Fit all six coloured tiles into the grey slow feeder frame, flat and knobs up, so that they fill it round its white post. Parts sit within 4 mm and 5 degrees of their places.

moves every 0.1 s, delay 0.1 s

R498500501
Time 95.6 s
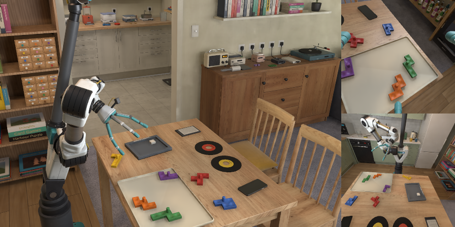C524 R457681591576560475455520413175t500404700i583548700m417548700e415609526

R498498501
R498495500e492496496
R497490500500500499500e484489495
R496485499e479481496
R496480500e478476497
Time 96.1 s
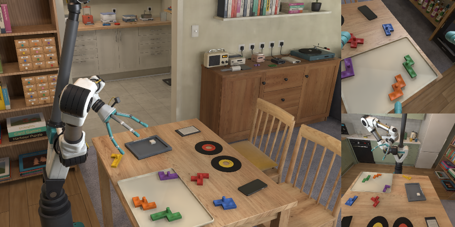C524 R457679591576560475455521413175t500404700i583548700m417548700e412607526

R498476500e479473497
R498472500e479472496
R498468500e483473495
R498470501e490474496
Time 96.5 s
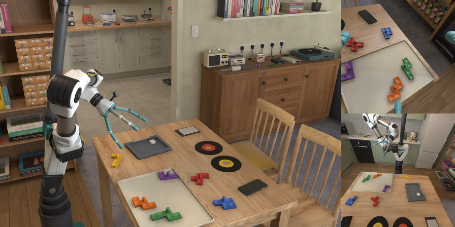C524 R457671591576560475455521413175t500404700i583548700m417548700e404598525

R499473501e496475497
R499476501e500476497
R499476501e501477497
R499476501e502477497
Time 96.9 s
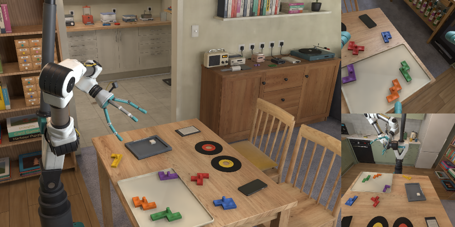C524 R456661591576560475455521413175t500404700i583548700m417548700e400588525

R499477501e502477498
R498476501e502477497
R498476501e502477497
R499476501e502477497
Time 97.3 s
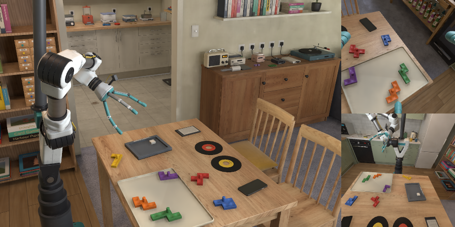C524 R456653591576560475455521413175t500404700i583548700m417548700e400579525

R499476501e502477497
R499477501e502477497
R499477501e502477497
R499475501e502477496
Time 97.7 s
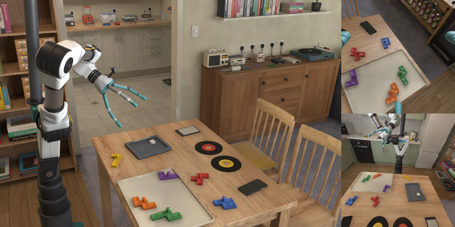C524 R457644591576560475455521413175t500404700i583548700m417548700e401570526

R499475501e502477496
R499476501e502477497
R499476501e501477497
R499476501e501477497
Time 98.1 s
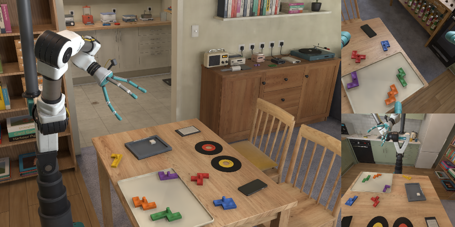C524 R457635591576560475455521413175t500404700i583548700m417548700e401562526

R499475501e502477496
R499475501e502477496
R499475501e502477496
R499476501e502477497
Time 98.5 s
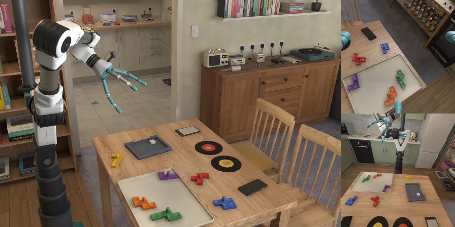C524 R457627591576560475455521413175t500404700i583548700m417548700e401553526

R498475501e501477497
R498476501e501477497
R498476501e502477497
R499476501e502477497
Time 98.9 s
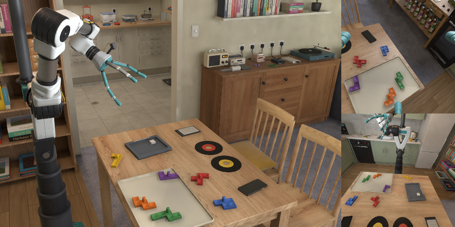C524 R457618591576560475455521413175t500404700i583548700m417548700e401544526

R499475501e502477496
R499477501e502477497
R498480501e503477498
R498485501e503480499
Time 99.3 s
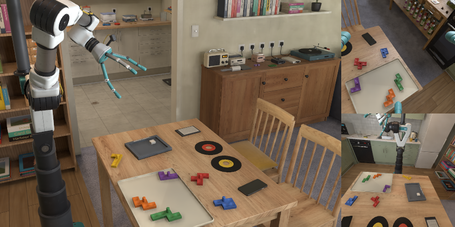C524 R457610591576560475455521413175t500404700i583548700m417548700e402535526

R498490501e502487498
Re501495496
hold
hold
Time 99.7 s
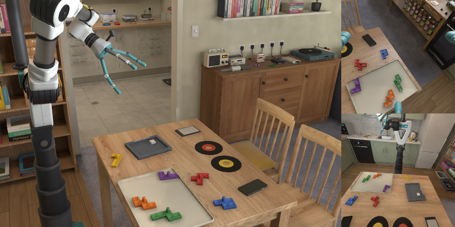C524 R457606591576560475455521413175t500404700i583548700m417548700e402529527

R500504501502502504500t500503500i498499500m502499500e515509492
R502511502505504508500t500508500i493496500m507496500e530518488
R505519502509507513500t500512500i490494500m510494500e545528485
R507525502512509516500t500511500i490495500m510495500e545533482
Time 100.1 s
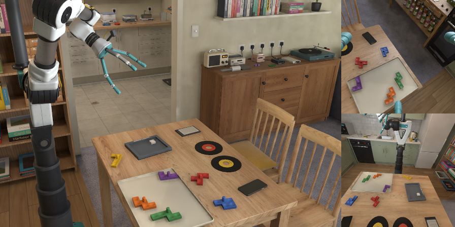C524 R457607591573564475453521415171t500408700i580546700m420546700e407531526

R507529503515512520500t500511500i491495500m509495500e540534480
R507533504517514522500t500511500i491495500m509495500e534536479
R508536505519516524500t500511500i491494500m509494500e531538476
R510538506521517524500t500511500i491494500m509494500e529542473
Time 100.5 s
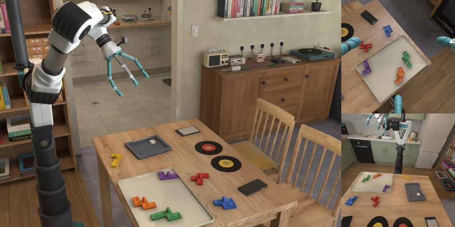C524 R459618592553582479437522426141t500424700i567539700m433539700e421542521

R512538505522519524500t500511500i490494500m509494500e523542472
R512538504522520523500t500511500i490495500m510495500e518544470
R513538504522521522500t500511500i490495500m510495500
R513538503522522521500t500511500i490494500m510495500
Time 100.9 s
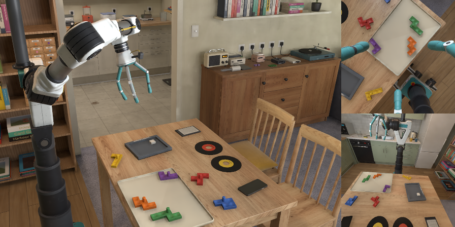C524 R462633595523597494416517448111t500439700i554531700m445531700e430556512

R514539502523524520500t500511500i490494500m510494500
R514539501523525519500t500512500i490494500m510494500
R512540500522525518500t500512500i490494500m510494500
R511540499522526517500t500512500i490494500m510494500
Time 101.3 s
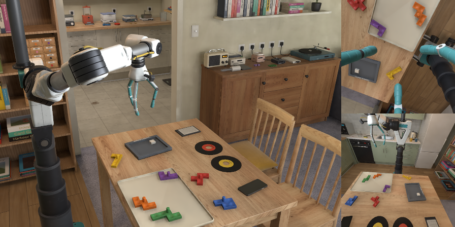C524 R465647597500598518403504477082t500454700i541524700m458524700e433573502

R510541499522526516500t500512500i489494500m511494500
R509540499522527515500t500513500i489494500m511494500
R507540500521528515500t500513500i489494500m511494500
R506539502520529514500t500506500i490494500m511494500
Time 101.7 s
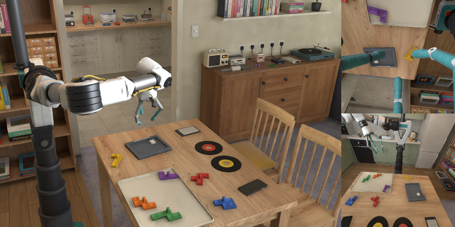C524 R469660599490589545401485507050t500470700i528516700m472517700e430593490

R504538505520529514500t500505500i495497500m505497500
R504536506520530514500m501499499
R503534508519530514500t500507498i494496498m506496498
R504533510518531513500t500500499i498499500m502499500
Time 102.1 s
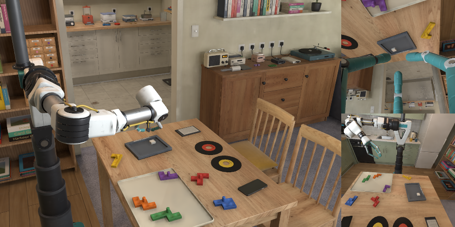C524 R472673601495573568413463534031t500479700i519511700m480511700e421612481

R505532512517531514500t500498500e477527490
R506531514516530514500t500497501
R507527512512527513500
R507523511509522510500
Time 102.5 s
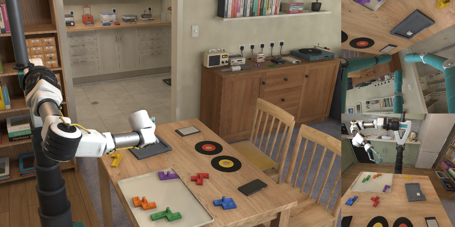C524 R475684606512558581438441552027t500479699i517510700m483510699e414622478

R506519510507519509500
R506514510507516508500
R507508509506513506500
R506510505503510504500
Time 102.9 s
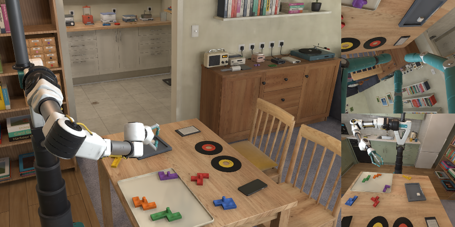C524 R479690609525552582460428557027t500479699i517510700m483510700e417620479

R502515502500508504500
R501516502499507505500e498511500
R501514504499506505500e496516500
R501514505499506505500e496518500
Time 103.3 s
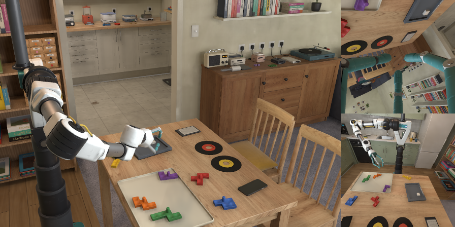C524 R481693610531551580470425559027t500479699i517510700m483510700e417621480

R499515505499506505500e496521501
R502511505500506504500
R503510505500507504500
R503509505500507504500
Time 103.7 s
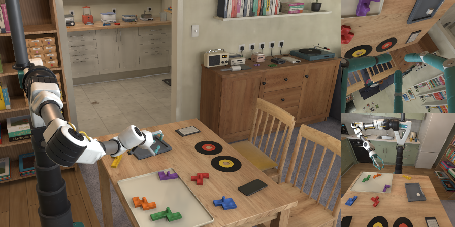C524 R482698611533553578479423561027t500479699i517510700m483510700e416628480

R508521507499512509500
R515538509497519516500
R521553511494524522500e504568529
R523560511490525525500e512567539
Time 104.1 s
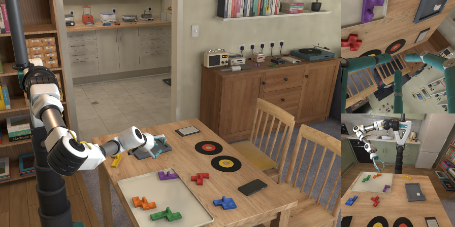C524 R485705612538557573496422563027t500479699i517510700m483510700e416640483

R521559510487523527500
R520554508484519528500
R516543507484515527500
R512531507485511526500
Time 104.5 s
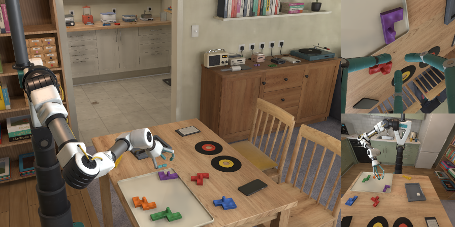C524 R493728614534577553537437568027t500479699i517510700m483510700e422661498

R506518507487508523500
R501508508490505520500
R498502508493502516500
R497499507495501512500
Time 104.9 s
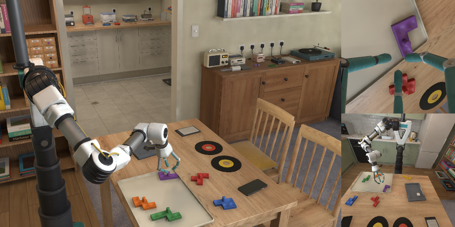C524 R496737616514592537560462570027t500479699i517510700m483510700e433666513

R497498504497500507500
hold
hold
hold
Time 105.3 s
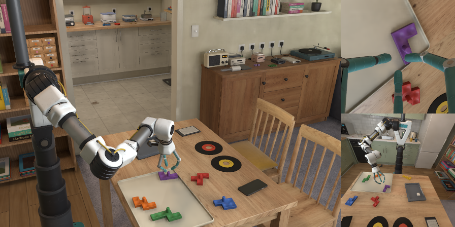C524 R494737617504594533564472571027t500479699i517510700m483510700e437667518

R499500501
hold
hold
hold
R498499501
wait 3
R498504510500499498500
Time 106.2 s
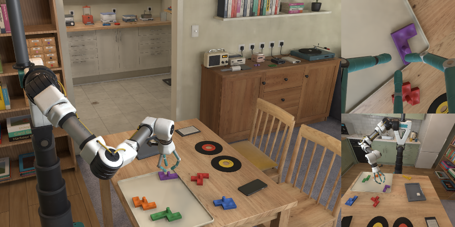C524 R494737617504594533564472572027t500479699i517510700m483510700e437667519

R499509519500497496500
R499517529499495494500
R499523532498494493500
R499528524
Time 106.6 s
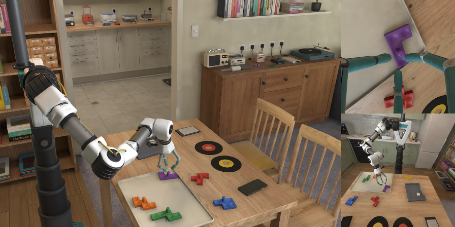C524 R495741624507594533560469574027t500479699i517510700m483510700e438669523

R498530514
R499526504
R498520501
R499511500500500499500
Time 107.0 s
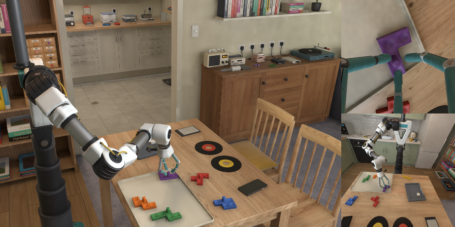C524 R495751629509594532557468576027t500479699i517510700m483510700e437675529

hold
hold
hold
Rt500503500i497498500m502498500
Rt500505500i495497500m504497500
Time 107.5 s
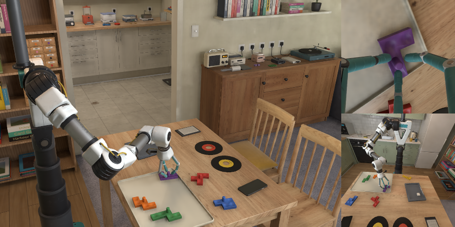C524 R495753628510594532557468576027t500480699i517510700m483510700e436675530

R500500500t500505500m504497500
Rt500505500i495497500m505498500
Rt500505500i495497500m505498500
Rt500505500i495497500m505498500
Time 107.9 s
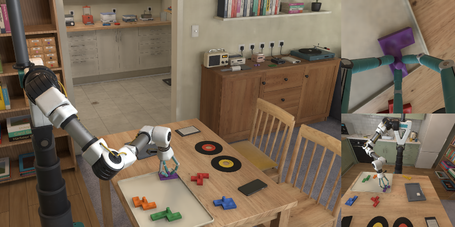C524 R495753628510594532556468576015t500486700i511507700m488507700e436675530

Rt500503499i495497498m504497498
Rt500507497i489493495m510493495
Rt500512494i483490491m517490492
Rt500514495i482490492m518490493
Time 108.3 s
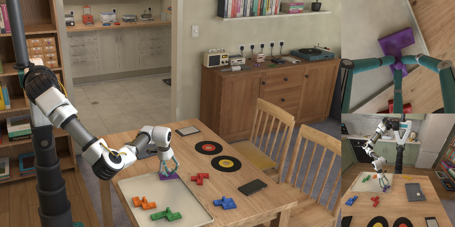C524 R495753628510594532557468576012t500487699i510506700m489506699e436675530

Ri483490493
R498498501t500512496m517490493
R498497501
R499494500
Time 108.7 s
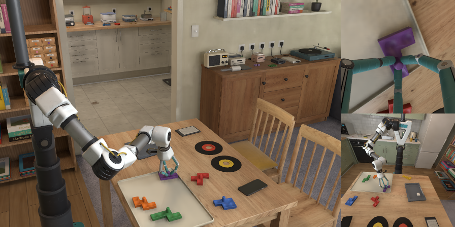C524 R495753628510594532557468576011t500488699i509505699m489506699e436675530

R499491500
R499486500
R499482501
R499480500
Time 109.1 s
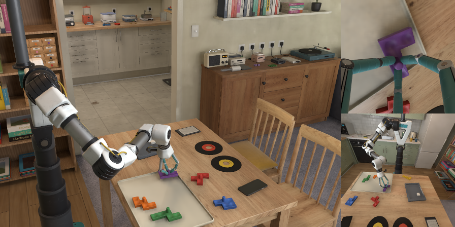C524 R495749628510594532556468576011t500488699i509505699m489506699e437675529

R499481500
R498484500
R498488501
R499492501
